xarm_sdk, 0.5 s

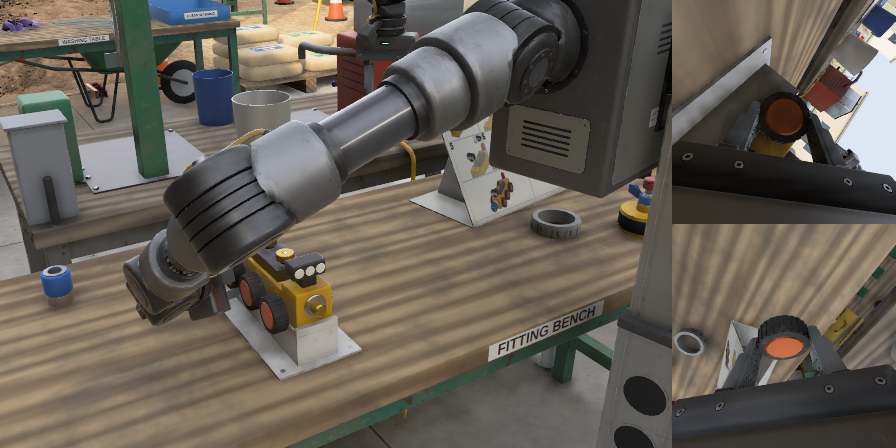R 499 -10 1098, 0 0 -100, 87 50 0, 55. L 448 415 897, 45 -82 -36, 49 -11 87, 54. Base. Camera -398 968 1448, 66 -62 -42, -69 -73 -1
right.set_servo_cartesian([498.7, -10.1, 1097.7, -179.8, 0.0, 120.0])
right.set_gripper_position(423)
left.set_servo_cartesian([447.8, 415.0, 897.3, 112.5, 20.4, 36.7])
left.set_gripper_position(418)
base.move(0.0, 0.0, 0.0)

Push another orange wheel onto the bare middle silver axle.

right.set_servo_cartesian([491.3, 1.9, 1089.3, -179.8, -0.7, 119.5])
right.set_gripper_position(349)
left.set_servo_cartesian([451.3, 428.8, 900.7, 112.8, 20.2, 36.8])
left.set_gripper_position(534)
